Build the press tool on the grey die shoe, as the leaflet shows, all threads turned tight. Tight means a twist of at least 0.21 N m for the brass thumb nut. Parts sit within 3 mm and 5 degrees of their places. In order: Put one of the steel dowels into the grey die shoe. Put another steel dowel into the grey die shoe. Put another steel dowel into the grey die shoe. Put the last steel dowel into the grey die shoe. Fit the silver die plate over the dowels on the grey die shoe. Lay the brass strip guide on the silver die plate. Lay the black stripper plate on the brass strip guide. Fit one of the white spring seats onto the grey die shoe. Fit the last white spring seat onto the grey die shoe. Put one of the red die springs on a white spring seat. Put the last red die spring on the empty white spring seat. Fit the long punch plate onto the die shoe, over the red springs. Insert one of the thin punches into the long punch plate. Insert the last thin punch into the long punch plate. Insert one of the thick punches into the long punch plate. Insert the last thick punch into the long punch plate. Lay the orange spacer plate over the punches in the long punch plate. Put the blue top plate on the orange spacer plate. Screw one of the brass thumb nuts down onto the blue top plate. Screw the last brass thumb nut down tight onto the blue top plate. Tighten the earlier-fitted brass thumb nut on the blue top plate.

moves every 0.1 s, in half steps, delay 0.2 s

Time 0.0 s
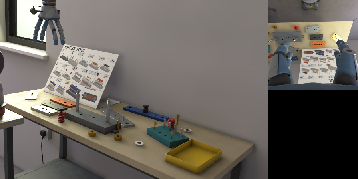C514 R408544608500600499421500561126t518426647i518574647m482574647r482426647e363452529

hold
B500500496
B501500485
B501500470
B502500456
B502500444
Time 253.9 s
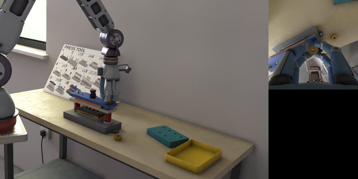C514 R482595565501600499516499401000t520493645i518509645m482511646r482490645e425462534

R500496500502614500500i500495497r500507497
R500496500500606500500m500491496
R500496502500568500500t499503499i500496498m500491497
R502496502500526500500t499502499m500492497r500506498
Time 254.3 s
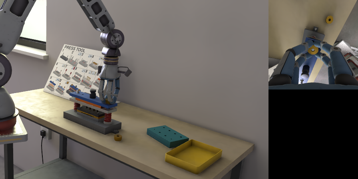C514 R482595565500600499447499415000t519493645i518508645m482511646r482490645e425462534

Ri500497499r500504498
R500498500t499502499i500498499m500493497
Rt499501499m500494497r500502499
R500496500t499498500i500502500m500498499r500499500
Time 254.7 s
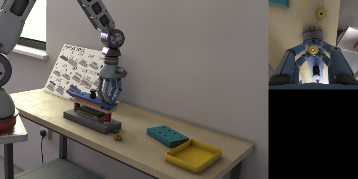C514 R482595565500600499431499427001t519492645i518509645m482511646r482491645e425462534

Rt499491501i500509501m500505500r500492501
Rt499487502i500513502m500510501r500487502
R500496500t499486501i500513501m500511500r500488501
Ri500508501
R500496500t500497500i500503500m500504500
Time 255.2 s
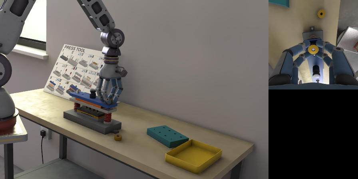C514 R482594565500600499431499427023t518480647i518519646m482519646r482481647e425462534

R500480498500494500500m500501500r500499500
R501462494500484500500t500501500
R510460480500466500500
R520472463500446500500
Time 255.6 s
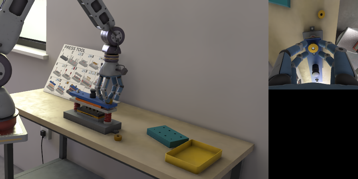C514 R483590564500600499435499424029t518477647i518523646m482523646r482477646e422461532

R527492448500430500500
R530510443500422500500
R532528443500420500500
R529540447498420500500
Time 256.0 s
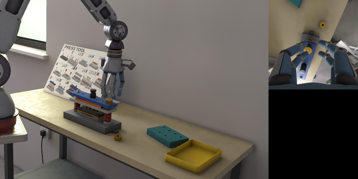C514 R488588555500600500477500403029t518477646i518523646m482523646r482477646e423460528

R526550454498420500500
R520556459500420500500
R517562467500420500500
R513564474498420500500
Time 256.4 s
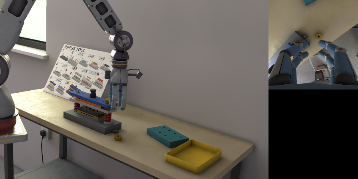C514 R494599544500600500541500409029t518477646i518523646m482523646r482477646e432464526

R511568484498420500500
R508568489500422500500
R503560495500438500500
R500546498500458500500
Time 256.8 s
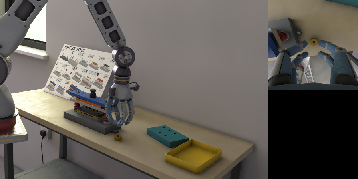C514 R495612540499600500580500440029t518477646i518523646m482523646r482477646e443470527

R500526500500480500500
R500510500
hold
hold
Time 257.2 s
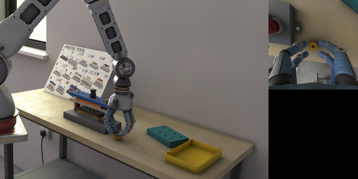C514 R495618540499600500590500456029t518477646i518523646m482523646r482477646e448474528

hold
R498510498t500503500i500497500m500497500r500503500
R498520498t500505500i500496500m500496500r500505500
R498528500i500496500
R498526500t500501500i500499500m500499500r500501500
R500520500t500505499i500492498m500492498r500508498
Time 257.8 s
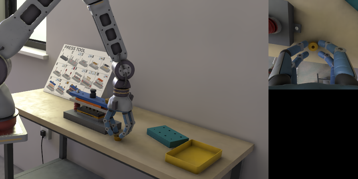C514 R495622540499600500590501456022t518482646i518519646m482520646r482481646e450476528

R500512500t500501500i500499500m500499500r500501500
Rt500502499i500497499m500498499r500503499
R500502500t500498501i500502501m500502501r500498501
Rm500501501r500498501
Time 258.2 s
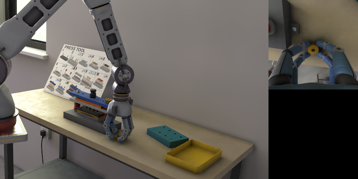C514 R495625540499600500590501456015t518484646i518516646m482516646r482485646e452477529

hold
Rt500500501i500500501r500500501
R500500500t500504500i500496500m500497500r500504500
Rt500505500m500496500
Rt500505500i500495500m500495500r500505500
R500502500i500496500m500496500
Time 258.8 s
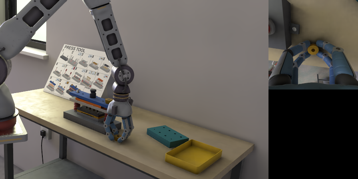C514 R495625540499600500590501456010t518487647i518514646m482515646r482487646e452477529

Rt500502499i500498499m500498499r500502499
Rt500506498i500492497m500492497r500508497
Rt500509496i500488495m500487495r500513495
Rt500510497i500487495m500486495r500514495
Rt500508497r500512495
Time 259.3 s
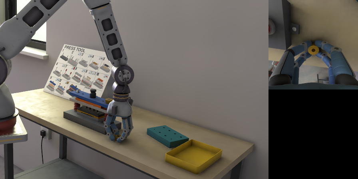C514 R495625540499600500590501456005t518490646i518511646m482512646r482489646e452477529

Rm500490496
R500492500t500505498i500491497m500492497r500509497
R500482500500494500500t500504499i500493498m500494498r500507498
R498462502498472500500t499503499i500494498m500495499r500506498
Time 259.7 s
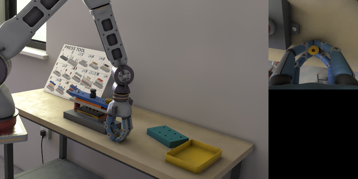C514 R495625540499600500590501456001t519492646i518509645m482509645r482491646e452477529

R498446502498448500500t499502499i500496498m500496499r500505498
R495432505500428498500t499501499i500496499m500497499r500503499
R492428509500420500500t500500499i500497499m500498499r500502499
R487428514500416500500i500498499
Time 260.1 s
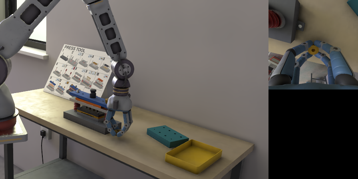C514 R495616540500600499598500480002t519491646i518510646m482510646r482491646e444471527

R484432517500416500500m500499500
R477434522500416500500m500498499
R472436527500416502500t499503499i500495498m500495498r500506498
R469442533500416502500t499504499i500493498m500494498r500507498
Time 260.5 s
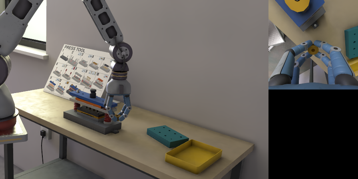C514 R492601543501600500592499540003t519491646i518510646m482511646r482490646e431464526

R466448538500416500500m500493498r500508497
R461454543500416500500m500494498r500507497
R456460544500416500500t500503499i500495498m500496498r500505498
R454466548500416502500t500502500i500497499m500497499r500504499
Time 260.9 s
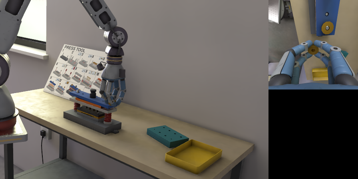C514 R485589551501600500551499586002t519491646i518509646m482510646r482491646e420459526

R453470550500416502500t500501500m500498499r500503499
R453478552500414500500i500498499m500499499r500502499
R453484552500416500500t499500499
R451488553500416502500i500499500m500499500r500502499
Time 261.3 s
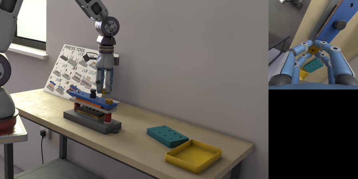C514 R475582561500600500492500600003t519491647i518510646m482510646r482490647e411456527

R451492553500416502500m500499500r500501499
R451496553500416500500
R450500555500416500500t500501500i500497499m500498499r500503499
R448504555500416500500t500502500m500497499
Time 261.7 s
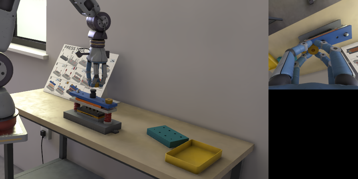C514 R465580572500600500436500577004t519490646i518510647m482511646r482490646e406455529

R451508553500416502500i500496499m500496499r500504499
R451512551502416502500i500497499m500497499
R453518552502416502500t499501499i500498499m500498499r500503499
R456524548500420500500m500499499r500502499
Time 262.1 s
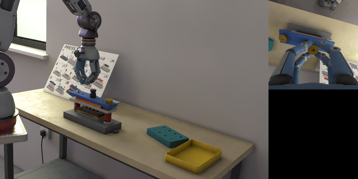C514 R454581584500600499403500525003t519491646i518510647m482510646r482490647e404456533

R463530543500428500500i500499499
R474530527500448500500t499500500m500499500
R487528512500470500500t500501500
R497516504502488500500i500497499m500497499r500503499
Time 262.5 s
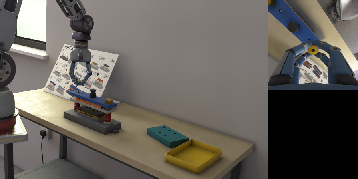C514 R446587593500600499404499471003t519490646i518510646m482510646r482490646e405457539

hold
Rm500498499
Ri500498499r500502499
Rm500499500
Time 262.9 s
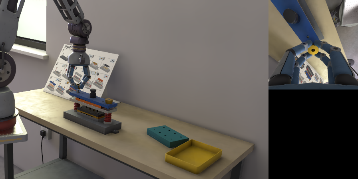C514 R445590594500600499407499462003t519490646i518510646m482510646r482490646e406458540

Rt499500500i500499500
Rr500502500
Rr500501500
Rm500499500
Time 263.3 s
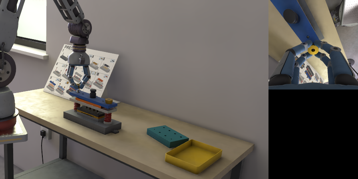C514 R445590594500600500407499463004t519490646i518510647m482510646r482490646e406458540

R500502500
R500506500
R500510500
R500510500
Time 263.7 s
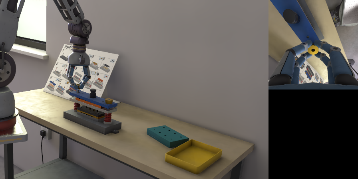C514 R445590594500600500407499463004t519490646i518510647m482510647r482489647e406458541

R500510500
R500510500
R500510500
R500510500500506500500
